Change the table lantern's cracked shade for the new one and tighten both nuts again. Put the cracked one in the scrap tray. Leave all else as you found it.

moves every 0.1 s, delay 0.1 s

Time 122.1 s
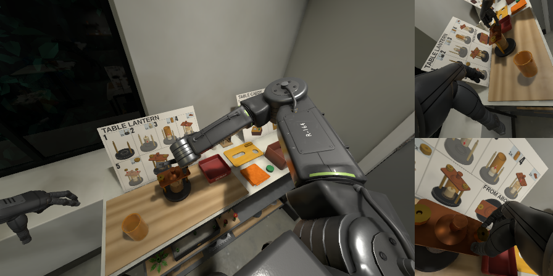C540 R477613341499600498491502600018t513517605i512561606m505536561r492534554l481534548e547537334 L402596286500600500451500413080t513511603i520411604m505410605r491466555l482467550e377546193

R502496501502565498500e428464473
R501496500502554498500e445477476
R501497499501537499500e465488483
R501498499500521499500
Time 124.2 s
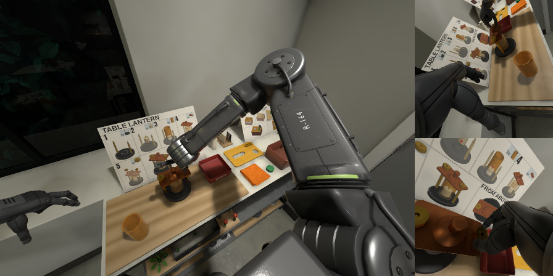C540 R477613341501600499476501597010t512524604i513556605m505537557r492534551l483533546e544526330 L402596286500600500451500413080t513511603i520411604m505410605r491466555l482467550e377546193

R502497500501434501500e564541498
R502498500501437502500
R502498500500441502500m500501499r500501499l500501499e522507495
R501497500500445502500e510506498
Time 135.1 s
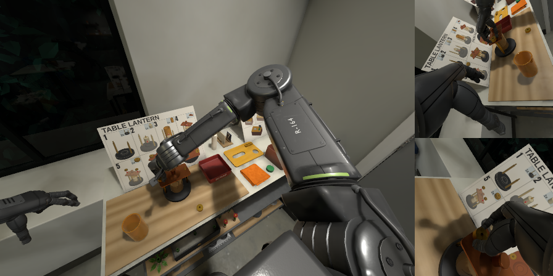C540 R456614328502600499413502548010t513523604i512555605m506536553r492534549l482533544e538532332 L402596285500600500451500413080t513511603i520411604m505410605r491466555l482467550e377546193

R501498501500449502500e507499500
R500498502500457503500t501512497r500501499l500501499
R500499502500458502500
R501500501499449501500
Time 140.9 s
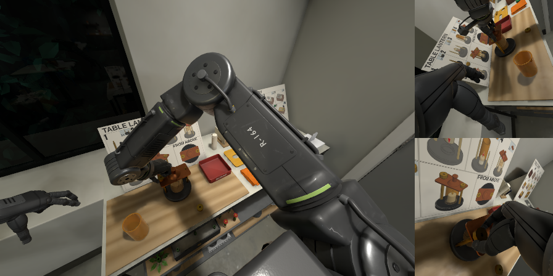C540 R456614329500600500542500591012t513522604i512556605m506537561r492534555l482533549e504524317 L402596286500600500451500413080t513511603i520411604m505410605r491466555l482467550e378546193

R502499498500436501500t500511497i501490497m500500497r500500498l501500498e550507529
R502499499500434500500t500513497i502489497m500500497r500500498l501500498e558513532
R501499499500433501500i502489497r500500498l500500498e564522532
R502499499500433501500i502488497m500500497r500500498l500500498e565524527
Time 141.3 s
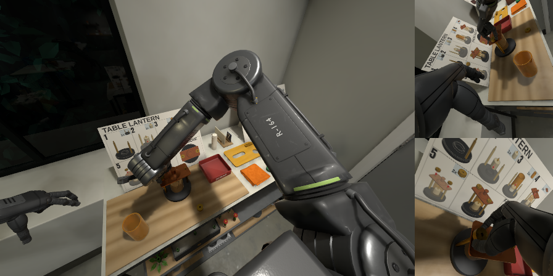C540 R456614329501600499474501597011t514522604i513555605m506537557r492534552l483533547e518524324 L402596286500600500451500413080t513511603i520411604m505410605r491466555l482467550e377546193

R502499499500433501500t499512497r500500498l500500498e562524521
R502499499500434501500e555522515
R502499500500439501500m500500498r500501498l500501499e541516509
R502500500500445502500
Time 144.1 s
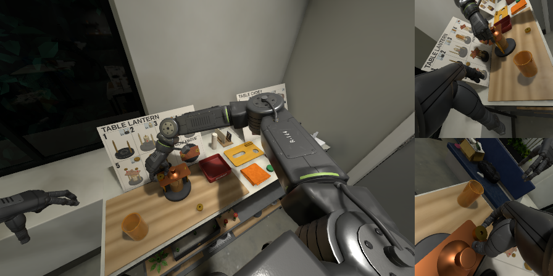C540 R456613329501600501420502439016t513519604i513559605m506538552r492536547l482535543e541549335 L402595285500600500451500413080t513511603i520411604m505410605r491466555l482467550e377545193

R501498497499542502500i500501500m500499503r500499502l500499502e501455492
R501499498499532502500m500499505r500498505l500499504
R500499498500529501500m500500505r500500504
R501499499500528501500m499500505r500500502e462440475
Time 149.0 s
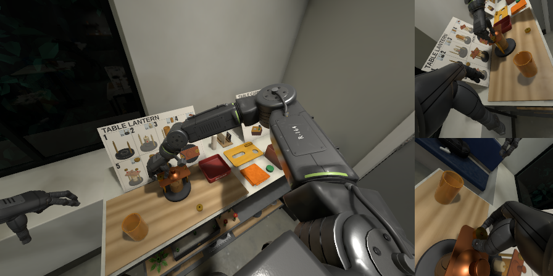C540 R455613329501600501406501465011t514523604i512556605m505538553r491536547l482535543e546543335 L402596286500600500451500413080t513511603i520411604m505410605r491466555l482467550e377545193

R501499500499434501500e463532500
R501499499498439501500e456516497
R501499499498448501500
R501499499499465500500e467500496
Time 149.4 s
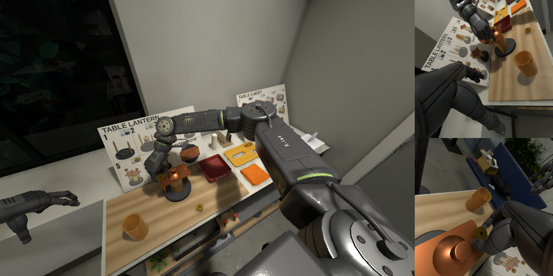C540 R456613329500600500450500413011t514524604i512556605m505538553r491536547l482535543e538555336 L402596286500600500451500413080t513511603i520411604m505410605r491466555l482467550e377545193

R501499499500480500500
hold
hold
Rt498512497
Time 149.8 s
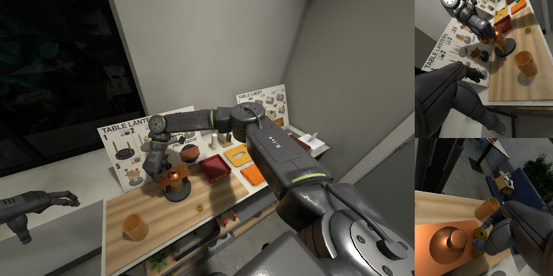C540 R456613329499600500472499404011t514523604i512556605m505538553r491536547l482535543e530555335 L402596285500600500451500413080t513511603i520411604m505410605r491466555l482467550e377545193

hold
R501499500500502500500t499508498i502491498
R501499500500509500500t500502500i500498500
R502499500500520500500t500499500i500501500
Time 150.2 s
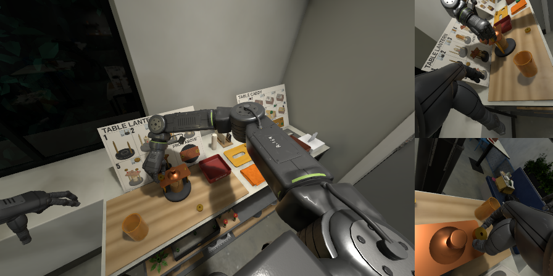C540 R456613329500600500472500404011t513523604i513556605m505538553r491536547l482535543e530555335 L402596285500600500451500413080t513511603i520411604m505410605r491466555l482467550e377545193

R502500500500538500500t500499500i500501500e531491504 Le500498502
R502500500500555500500t500498500i500502500 Le499504501
R502499500500566500500t501498500i500502500
R502498499499567501500t501497500i500502500
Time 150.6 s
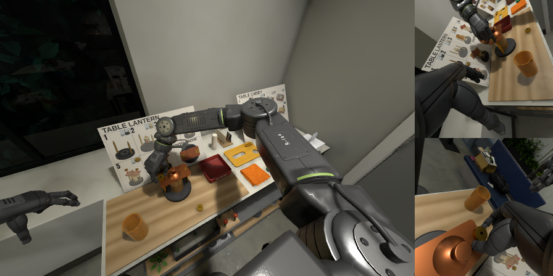C540 R456614329501600501434501425015t513520605i512559606m505538553r491536547l482535543e538552336 L402596285500600500451500413080t513511603i520411604m505410605r491466555l482467550e377545193

R502498498499555502500e517457494
R501498497499542503500t500499500m500499502r500500501l500500501
R500498497499533502500t499499500m500500505r500500503l500499503
R500499498500530501500m500500505r500499503l501497503
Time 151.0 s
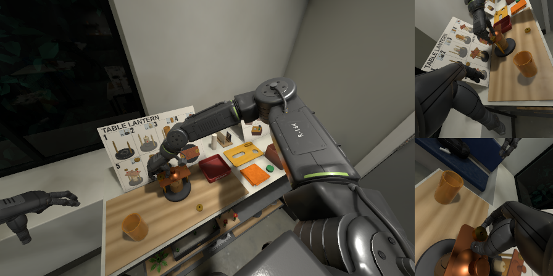C540 R456613329500600500403500476018t514518605i512561606m505537554r491536548l482535543e545539334 L402596285500600500451500413080t513511603i520411604m505410605r491466555l482467550e377547193

R502499499500528500500m500500505r500499505l500499503e463440475
R503499499499526500500m500500502l500500503e471457480
R503498498499524500500m500500502l500500503e494489495
R502499498499523500500m500500502r500500502
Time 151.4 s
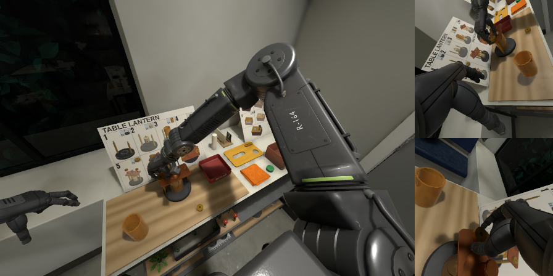C540 R456613329500600500400500507019t513518605i513561606m505537559r491534553l482533548e536522328 L402596286500600500451500413080t513511603i520411604m505410605r491466555l482467550e377547193

R502499500500523501500e517527513
R501499501500523501500m500500502l501500501e515530513
R501499501500523501500r500500501
R501499500500534500500
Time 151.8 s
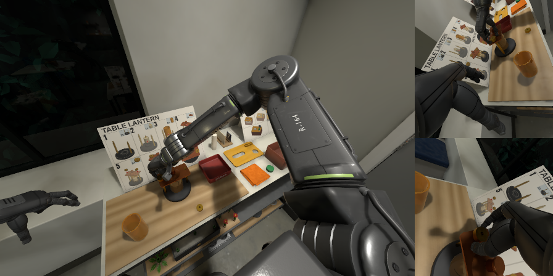C540 R456613328500600499405500532019t513518605i513561606m505537561r491534554l482533549e540527330 L402596286500600500451500413080t513511603i520411604m505410605r491466555l482467550e377547193

R501499499500549500500m500500501r500499501
R500499499501562500500e465512500
R500499499501569500500e449502493
R500499499501571500500e436487482
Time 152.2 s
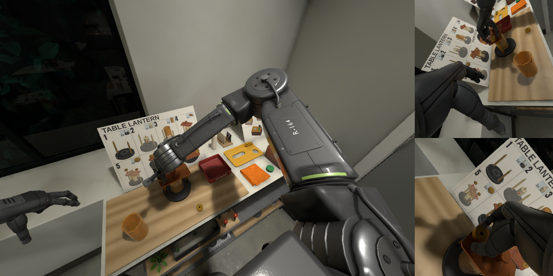C540 R456613329500600499436501577018t513518605i513561606m505537562r491534556l482533550e537534333 L402596286500600500451500413080t513511603i520411604m505410605r491466555l482467550e377547193

R501499498501572499500e430478472
R501499498501572499500e428471462
R502498499501572499500e431473456
R501498499501565499500
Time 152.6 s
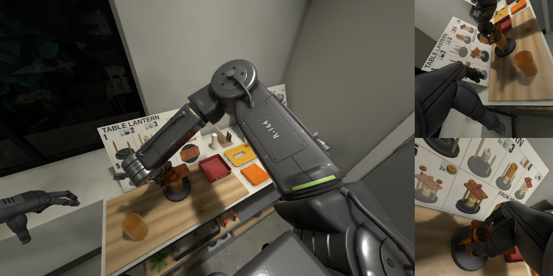C540 R456614329499600499510502599018t513518605i513561606m505537562r491533556l482533550e517528326 L402596286500600500451500413080t513511603i520411604m505410605r491466555l482467550e377547193

R501498499501554499500e460495472
R501498499500536499500
R501499500500519500500
hold
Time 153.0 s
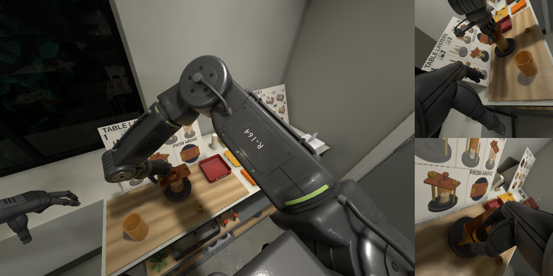C540 R456613329500600500563501578018t513518605i513561606m505537562r491533556l482533550e503525316 L402596286500600500451500413080t513511603i520411604m505410605r491466555l482467550e378547193

hold
R501499499
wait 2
R502499500500498500500t500502500i500497500
R502500500500496500500t499505500i500493500
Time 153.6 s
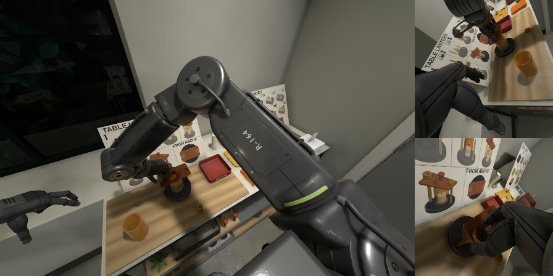C540 R456613329499600500565501576018t513518605i513561606m505537562r491533556l482533550e501525315 L402596286500600500451500413080t513511603i520411604m505410605r491466555l482467550e377547193

R502500500500494500500t499505500
R502500499500490500500t500505500i500497500e504502504
R502499499500480500500t500503499i500494498
R501500499500467500500t500508498i501489497m500500499r500500498l500500499
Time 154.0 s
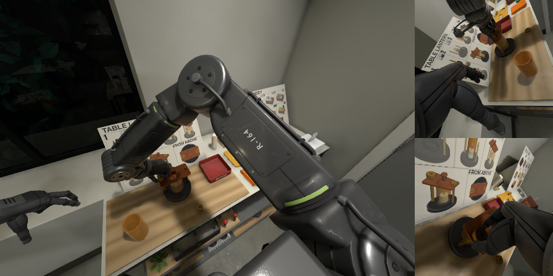C540 R456613329500600500561501579013t513521605i512557606m505537562r491533556l482533550e502524316 L402596286500600500451500413080t513511603i520411604m505410605r491466555l482467550e377547193

R502500500500453500500t500513496i503484495m500500497l500500498e525493513
R502499499500443500500t500514496i503484495r500500497e535494518
R502499499500437501500m500500497l501500498e549508529
R502499499500434501500m500500497r500500498l501500498e558514532
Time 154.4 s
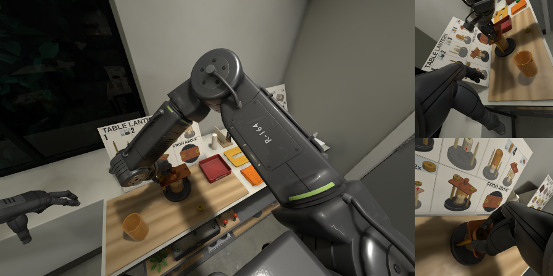C540 R456613329500600499520500598012t514522604i513556605m505537560r491533554l482533548e509522319 L402596286500600500451500413080t513511603i520411604m505410605r491466555l482467550e378547193

R502499499500433501500r500500498e564522532
R502499499500433501500m500500497r500500498l500500498e566526528
R502499499500433501500e562523521
R503499500500434502500m500500498r500500498l500500498e556522515
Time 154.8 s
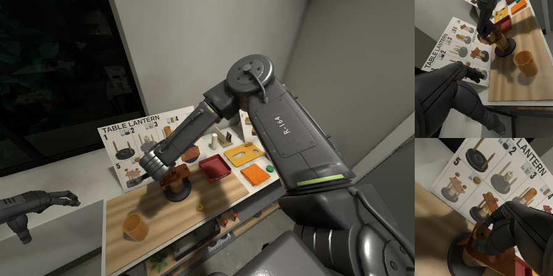C540 R456613329501600499448501586011t514522604i513555605m505537557r492533551l482533546e528527329 L402596286500600500451500413080t513511603i520411604m505410605r491466555l482467550e377547193

R503499500500439502500m500500498r500501498l500501498e542516509
R503499500500445502500
R503499500500451502500e508494498
R501499502500456502500t499511497m500501499r500501499l500501499e508507502
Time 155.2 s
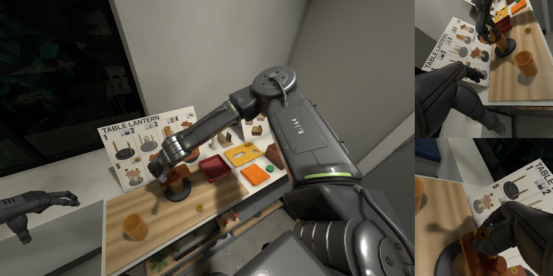C540 R456614328502600499405502532011t514523604i513556605m505537554r492534549l482534544e543532333 L402596285500600500451500413080t513511603i520411604m505410605r491466555l482467550e377547193

R500498502500459502500e514535509
R501498502500460502500
R502499502499454501500
R502499502499446501500t499513497r500501499
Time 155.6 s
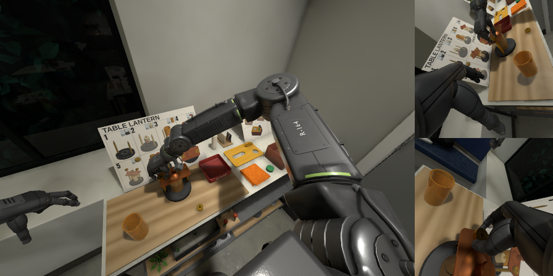C540 R456613329501600501401501484012t514522604i513555605m505538553r492535548l482535543e546539335 L402596286500600500451500413080t513511603i520411604m505410605r491466555l482467550e377547194

R501499501499438501500
R501499500498434501500e462532500
R501499500498439501500e455516498
R501498499498448501500
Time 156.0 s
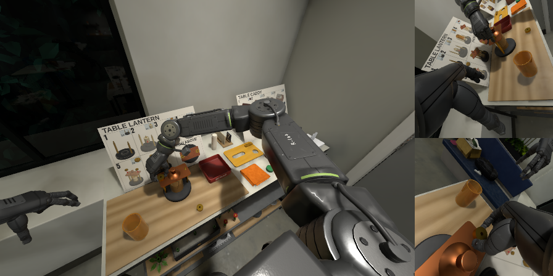C540 R456614329501600502430502428011t514523604i513556605m505538553r492536547l482535543e541554336 L402596286500600500451500413080t513511603i520411604m505410605r491466555l482467550e377547194

R502498499498465501500e468501496
R502498499499480500500
hold
hold
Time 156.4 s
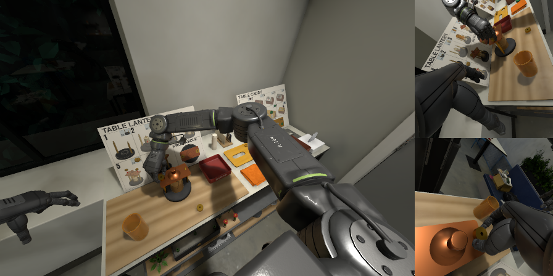C540 R456613329499600500470499404011t514523604i513556605m505538553r492536547l482535543e531555335 L402596286500600500451500413080t513511603i520411604m505410605r491466555l482467550e377547193

hold
R501499500
hold
hold
R501499499500507500500t499508498i501490498
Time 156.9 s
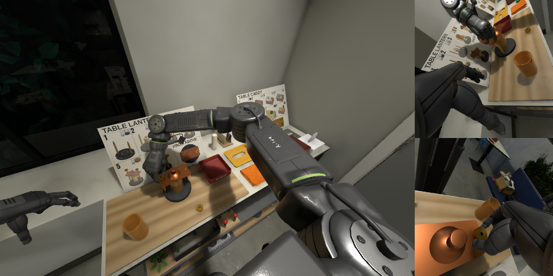C540 R456613329500600500473500404011t513523604i513556605m505538553r492536547l482535543e530555335 L402596285500600500451500413080t513511603i520411604m505410605r491466555l482467550e377547193

R501499499500517500500t500502500i500498500
R502499500500535500500t500499500i500501500e528493504
R502499500500552500500t500499500i500501500
R502499500500564501500t500498500i500502500e542475502
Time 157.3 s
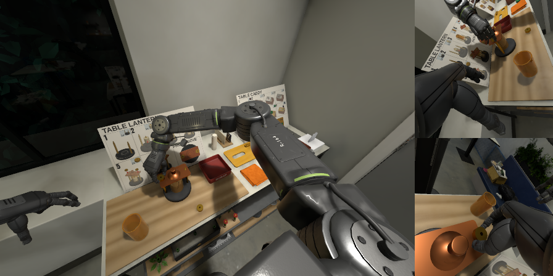C540 R456614329500600500451501413014t513521605i513558606m505538553r492536547l482535543e533554335 L402596285500600500451500413080t513511603i520411604m505410605r491466555l482467550e377547193

R502499499500568501500i500502500
R502499498499558502500t500497500e519457495
R501498497499545502500
R501498498499535502500m500499504r500500503l500499503
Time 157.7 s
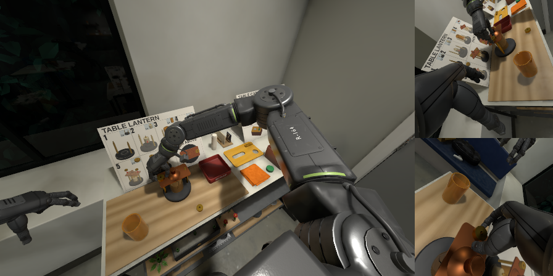C540 R456614329501600501406501465017t513519605i513560606m505538553r492536547l482535543e545544335 L402596285500600500451500413080t513511603i520411604m505410605r491466555l482467550e377547193

R500499498499531501500m500500505r500499503e475444482
R501499499500529501500m500500505r500500504l500499505e464440475
R503499499500527500500m500500505r500499504
R503498498499525500500m500499504r500500503e492486493
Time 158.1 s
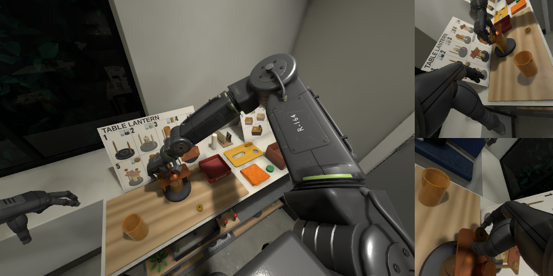C540 R455613329500600501400500500018t513518605i513561606m505537558r492535551l482534547e539526330 L402596285500600500451500413080t513511603i520411604m505410605r491466555l482467550e377547193

R502499498499524500500l500500501
R501499499500524501500r500500502l500500501e517529514
R501499501500524501500m500500501e518535515
R501499501500526501500r500499502l501499501
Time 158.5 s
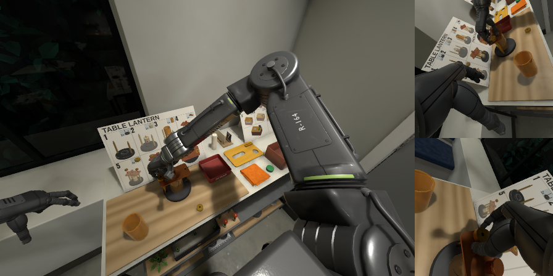C540 R456613328500600500404500526018t513518605i513561606m505536562r492535554l481533549e539525330 L402596286500600500451500413080t513511603i520411604m505410605r491466555l482467550e377547193

R501499500500538500500l501499501
R501499500500552500500
R500499499500564500500e462511499
R500499499501570500500e445498491
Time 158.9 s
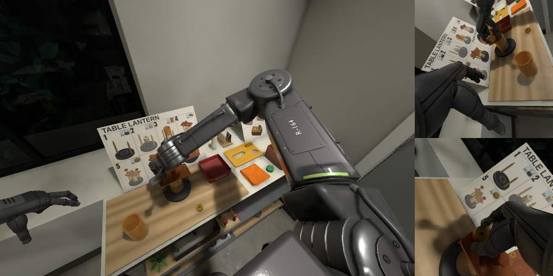C540 R456613329500600499425501566018t513518605i513561606m505536562r492534556l482532550e540534333 L402596286500600500451500413080t513511603i520411604m505410605r491466555l482467550e377547193

R501499499501571500500e433479479
R501499499501572499500e425466466
R502499499501572499500e424462455
R502498499502571499500e433474456
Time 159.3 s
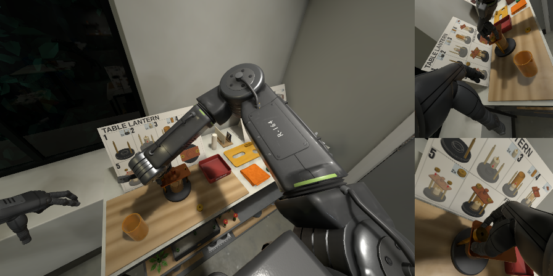C540 R456614329499600498494502600018t513518605i513561606m505536562r492534556l482532550e522530328 L402596286500600500451500413080t513511603i520411604m505410605r491466555l482467550e377547193

R501497499502563499500e450491467
R501497499501551499500e464499476
R501498500500533499500
R501499500
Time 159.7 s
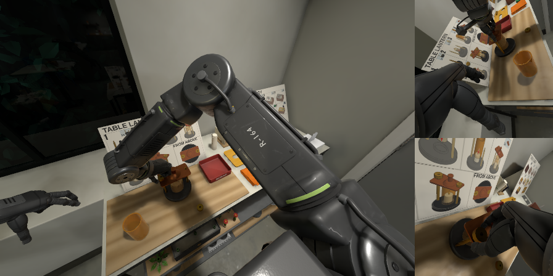C540 R456613329499600500558500581018t513518605i513561606m505536562r492534556l482532550e504524317 L402596286500600500451500413080t513511603i520411604m505410605r491466555l482467550e378547194

hold
hold
hold
hold
R501500499500498500500t500506500i500493500
